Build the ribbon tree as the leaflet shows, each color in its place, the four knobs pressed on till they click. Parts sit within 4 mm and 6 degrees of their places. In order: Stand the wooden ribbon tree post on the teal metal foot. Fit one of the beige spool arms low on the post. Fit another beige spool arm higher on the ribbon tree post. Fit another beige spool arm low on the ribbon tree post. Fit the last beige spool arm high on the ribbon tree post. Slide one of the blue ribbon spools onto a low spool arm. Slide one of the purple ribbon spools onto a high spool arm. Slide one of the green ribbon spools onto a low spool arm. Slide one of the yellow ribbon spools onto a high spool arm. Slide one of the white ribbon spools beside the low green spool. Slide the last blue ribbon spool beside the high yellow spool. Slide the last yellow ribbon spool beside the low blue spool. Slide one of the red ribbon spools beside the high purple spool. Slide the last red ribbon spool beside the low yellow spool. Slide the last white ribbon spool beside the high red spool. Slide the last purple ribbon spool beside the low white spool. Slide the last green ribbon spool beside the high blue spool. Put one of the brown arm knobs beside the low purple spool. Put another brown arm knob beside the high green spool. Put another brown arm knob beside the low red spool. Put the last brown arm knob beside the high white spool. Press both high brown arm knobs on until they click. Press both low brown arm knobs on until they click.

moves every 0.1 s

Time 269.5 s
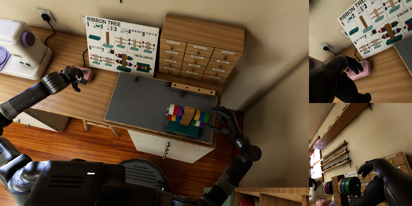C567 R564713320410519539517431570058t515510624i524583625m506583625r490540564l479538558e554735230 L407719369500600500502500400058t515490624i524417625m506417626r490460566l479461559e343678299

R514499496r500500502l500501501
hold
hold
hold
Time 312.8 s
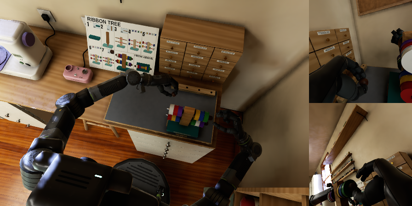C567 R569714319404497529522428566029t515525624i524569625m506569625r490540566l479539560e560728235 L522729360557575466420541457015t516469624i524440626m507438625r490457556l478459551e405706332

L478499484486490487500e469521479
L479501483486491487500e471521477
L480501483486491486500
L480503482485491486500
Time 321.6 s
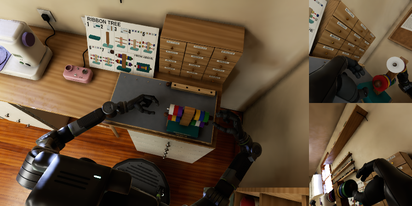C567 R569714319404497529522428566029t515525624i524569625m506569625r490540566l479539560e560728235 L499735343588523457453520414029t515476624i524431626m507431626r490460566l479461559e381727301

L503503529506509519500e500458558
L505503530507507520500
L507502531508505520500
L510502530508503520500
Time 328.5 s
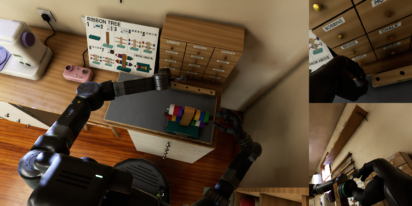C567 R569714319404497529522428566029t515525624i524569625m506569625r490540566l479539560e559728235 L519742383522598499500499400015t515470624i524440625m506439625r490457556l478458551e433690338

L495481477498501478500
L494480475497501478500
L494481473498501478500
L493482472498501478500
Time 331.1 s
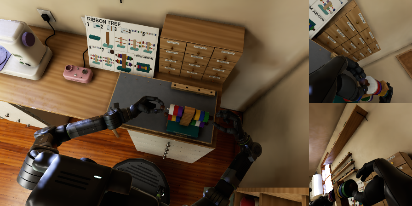C567 R569714319404497529522428566029t515525624i524569625m506569625r490540566l479539560e560728235 L506713335597494475475485404015t515470624i524440625m506439625r490457556l478458551e380725303

L503499499500499501500i499505498
L505499499
L505499499500499502500
L505499499
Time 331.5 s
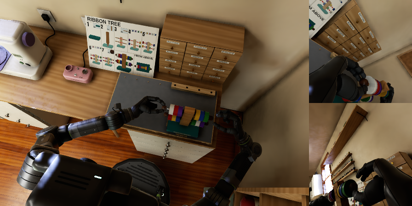C567 R569714319404497529522428566029t515525624i524569625m506569625r490540566l479539560e560728235 L508713334597496477476484404015t515470624i524440625m506439625r490457556l478458551e381726303

L505499498
L505499498
L505499498
L504499499
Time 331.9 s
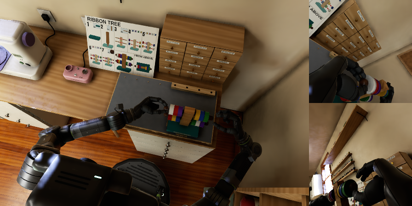C567 R569714319404497529522428566029t515525624i524569625m506569625r490540566l479539560e560728235 L510713334597496477476484404015t515470624i524440625m506439625r490457556l478458551e383727303

L503499499
L502499499
hold
hold
L499500500
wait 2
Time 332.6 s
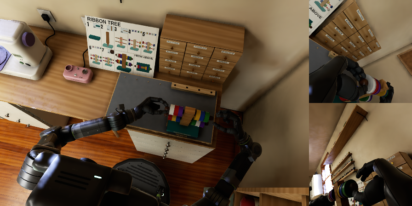C567 R569714319404497529522428566029t515525624i524569625m506569625r490540566l479539560e560728235 L511713333597496477476484404015t515470624i524440625m506439625r490457556l478458551e385727303

R502499499497501503500 Lt500494499i499503500m500503499
R504500498494503506500 Lt500499500i500501500m500501500
R505501498491505509500 Lt500501500i500499500m500499500
R504501498489506511500 Lt500501500i500498500m500498500
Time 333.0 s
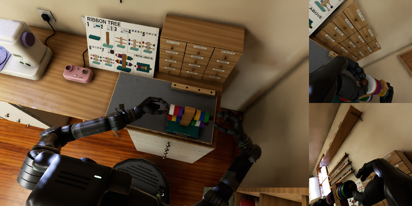C567 R570714319406492532529434570029t515525624i524569625m506569625r490540566l479539560e558730232 L511713334597496477476484404017t515471625i524440625m506439626r490457556l478458551e384727303

R502501498488507513500 Lt500502500i500497500m500497500
R500501498487507513500 Lt500502500i500497500m500497500
R498501499488506512500 Lt500505500i500494500m500493500r500501502l500501502
R498501500489506511500 Lt500503500i500494500r500501504l500501503
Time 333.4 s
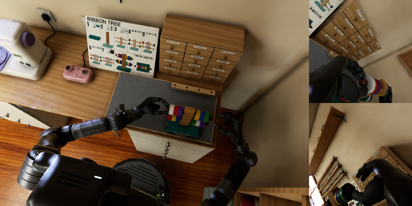C567 R571714319411483542545452576029t515525624i524569625m506569625r490540566l479539560e554733223 L511713333597496477476484404024t515474625i524436625m506435626r490458556l478458551e385727303

R496501500491505509500 Lr500503505l501502506
R495500500493504507500 L498499500r500501506l501501503
L491499502500498500500r500500504
L484500503498496501500r500499503l500500502
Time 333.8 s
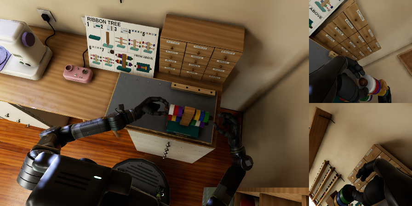C567 R570714319415479548553464577029t515525624i524569625m506569625r490540566l479539560e551735218 L510713333597496477477484404030t514476625i524431625m506430626r490460563l478460556e384727303

L483500503495492502500r500500502e489502489
L486500500492489503500r500500502e497507485
L490500499491486504500l500500502
L492500498490486504500r500500501
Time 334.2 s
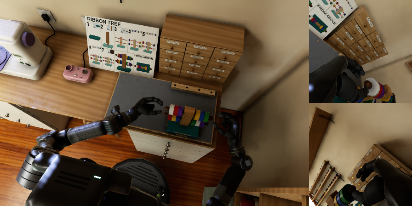C567 R570714319415479548553464577029t515525624i524569625m506569625r490540566l479539560e551735218 L505713334600498491490475404030t514476625i524431625m506430626r490459565l478460558e382730297

L495499498491486504500
L497499498491487504500l501501501
L500500498493489503500
L502500498495493502500
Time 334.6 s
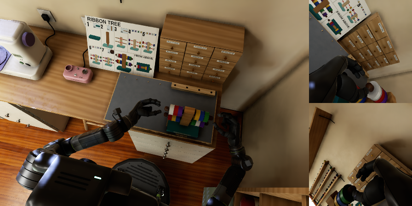C567 R570714319415479548553464577029t515525624i524569625m506569625r490540566l479539560e551735218 L503714334600503508508464407030t514476625i524431625m506430626r490460566l479461560e389735290

L502499499497496501500
hold
hold
hold
hold
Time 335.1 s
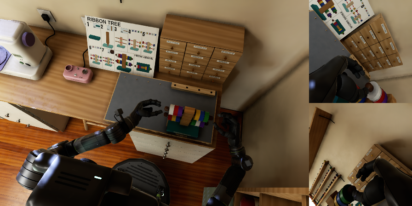C567 R570714319415479548553464577029t515525624i524569625m506569625r490540566l479539560e551735218 L504714334599505511512462408030t514476625i524431625m506430626r490460566l479461560e391736288

hold
L500501501
L500501502
hold
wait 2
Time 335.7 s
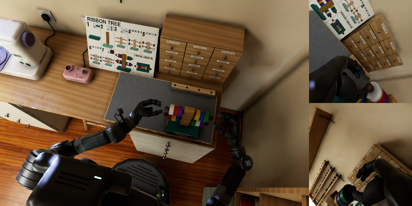C567 R570714319415479548553464577029t515525624i524569625m506569625r490540566l479539560e551735218 L504714334599505511512462408030t514476625i524431625m506430626r490460566l479461560e392736288

Lt501500500i500499500
Lt515493500i500490501m500495501r500500501
Lt540475492i502464497m500474504r499500517l500501504
Lt550456476i503439482m500443496r496474548l496493529
Lt537442461i502441474m498429480r492422547l488459544
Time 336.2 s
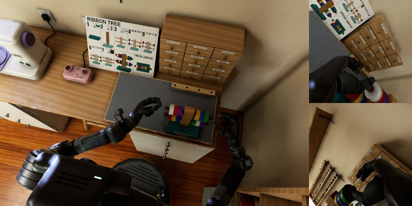C567 R570714319415479548553464577029t515525624i524569625m506569625r490540566l479539560e551735218 L504714334599505511512462408040t553455618i526396623m506403630r489459587l481461568e392736288

Lt503441455i501462476m498450478r493402517l477425526
Lt489461470m498476484r496424488l483428500
Lt489482486i499497497m499491491r500468482l492462489
Lt495498499i496511510m500502502r500491492l498488491
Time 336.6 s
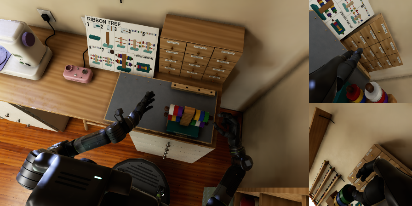C567 R570714319415479548553464577029t515525624i524569625m506569625r490540566l479539560e551735218 L504714334599505511512462408028t559398575i527359600m504352607r483361604l458386593e391736288

Lt497514509i490539526m499539518r501520512l500504503
Lt489529513i491571527m500588506r504569513l507535512
Lt478541509i496579514m502595470r507596480l517570495
Lt469545498i499552502m503563450r506575453l518567468
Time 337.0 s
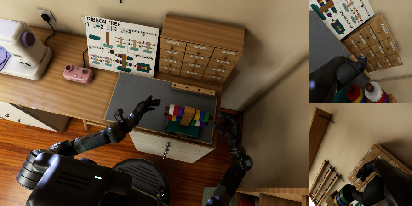C567 R570714319415479548553464577029t515525624i524569625m506569625r490540566l479539560e551735218 L504714334599505511512462408000t547423588i517424629m504435614r486428615l471421604e391736288

Lt476530494r504532452l507540457
Lt485517494i500506498l504511474
Lt495505496i500504499m500500496r500500492l504501493
Ri500501500 Lt498502499i500504499l501500496
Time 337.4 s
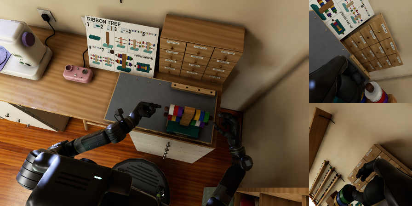C567 R570714319415479548553464577029t515525624i524569625m506569625r490540566l479539560e551735218 L504714334599505511512462408000t523454582i517450625m506457575r490460567l476462564e391736288

Rt515504501i500511501m500505502r500500502 Lt499501499i500502499
Rt540525492i502535497m500523504r500500517l500500504
Rt550544477i503560482m500557496r496527548l497508530 Lt498501498i500501500
Rt536559461i502558474m499571480r493578546l487542544 Li500501500
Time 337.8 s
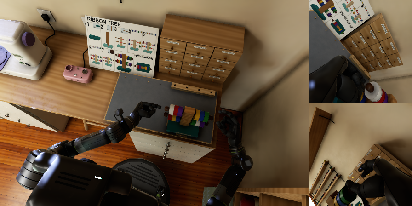C567 R570714319415479548553464577039t553545618i526604623m506595630r490541587l480539568e551735218 L504714334599505511512462408000t522455581i517452624m506456575r490460566l477462560e391736288

Rt502560455i500538476m498552479r493598517l478576525
Rt490539469r496575488l481570500 Li500501500
Rt488518486i500504496m499510491l492536488
Rt497500501i497490510m499498502r500510491l499509493
